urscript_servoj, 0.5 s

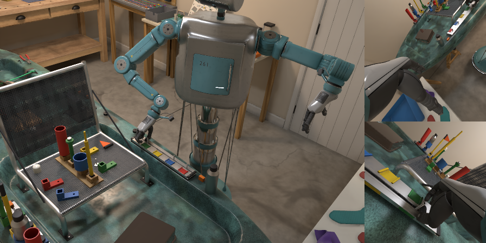R joints 19 50 -75 113 -15 -83 110, 334 -281 4, 13 -8 -99, 84 -52 15, 7, tips 18 31 106, 18 62 108, 6 43 74. L joints 71 71 -48 87 91 -94 -27, 431 460 355, -23 20 -95, -73 61 31, 96, tips 15 12 123, 21 -106 124, 4 -106 125. Torso joints 467. Base. Camera 1650 159 1066, -82 -15 -55, -23 97 6
servoj([0.3398, 0.8772, -1.3089, 1.9798, -0.2585, -1.4446, 1.9277]) # right
rq_move(238) # right
set_thumb([0.018, 0.031, 0.106]) # right
set_index([0.018, 0.062, 0.108]) # right
set_middle([0.006, 0.043, 0.074]) # right
servoj([1.2353, 1.2448, -0.8383, 1.5098, 1.5811, -1.6422, -0.4714]) # left
rq_move(0) # left
set_thumb([0.015, 0.012, 0.123]) # left
set_index([0.021, -0.106, 0.124]) # left
set_middle([0.004, -0.106, 0.125]) # left
set_torso([0.467])
set_base([0.000, 0.000, 0.0000])

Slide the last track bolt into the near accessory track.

servoj([0.4405, 0.6254, -1.3069, 1.8363, -0.2239, -1.5443, 1.8371]) # right
rq_move(237) # right
set_index([0.018, 0.062, 0.107]) # right
servoj([1.2354, 1.2456, -0.8380, 1.5110, 1.5819, -1.6424, -0.4708]) # left
